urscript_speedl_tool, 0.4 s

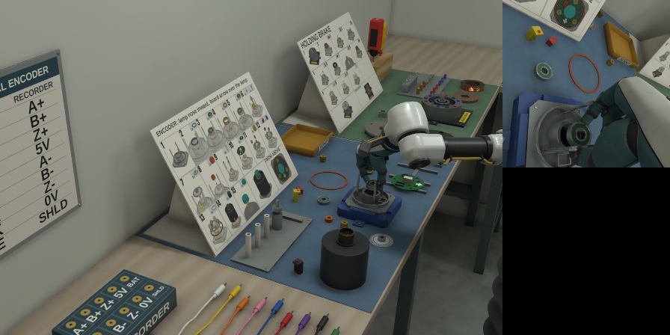R 286 717 1308, 15 98 9, -52 0 85, 15, tips 15 26 124, 16 67 125, 6 45 63, -10 43 56, -22 42 51. Base. Camera 797, 0 46 89, 100 0 0

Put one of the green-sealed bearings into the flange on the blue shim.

speedl(in_tool([0.002, 0.005, 0.006, 0.00, -0.02, 0.00]), a=5)
rq_move(255)
set_thumb([0.000, 0.000, 0.000])
set_index([0.000, 0.000, 0.000])
set_middle([0.000, 0.000, 0.000])
set_ring([0.000, 0.000, 0.000])
set_little([0.000, 0.000, 0.000])
set_base([0.000, 0.000, 0.000])
